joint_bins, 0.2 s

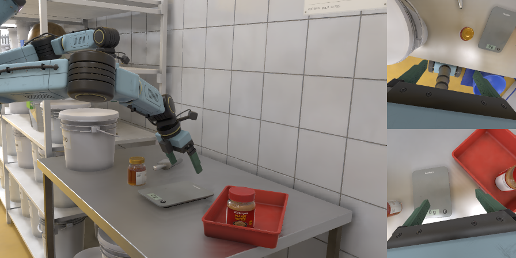R joints 107 57 -123 95 -101 47 -142, 563 -352 148, 48 5 -88, 10 -99 0, 110. L joints 109 10 -90 77 108 -97 69, 457 -1 325, 0 0 -100, 0 -100 0, 110. Torso joints 291. Camera -82 -1259 466, 59 79 -18, 81 -59 4

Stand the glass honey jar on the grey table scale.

125 120 129 142 120 118 128 255 128 128 128 128 128 128 128 255 128
